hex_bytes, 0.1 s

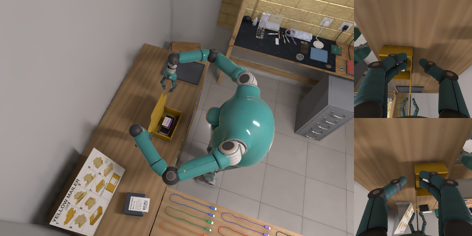R -14 1334 939, -14 93 -33, 93 1 -38, 26, tips 0 -22 146, 12 21 147, -12 21 146. L -148 1340 588, 12 94 31, -94 0 35, 25, tips 0 22 145, 12 -21 146, -12 -21 146. Base. Camera 1510, 3 88 47, 100 -4 0

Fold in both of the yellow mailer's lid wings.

74480F87C800800800DA58008547FE8007BB8048007BD8047107F587B7F68007E6D948007B37FA8008457FF800833801800800800
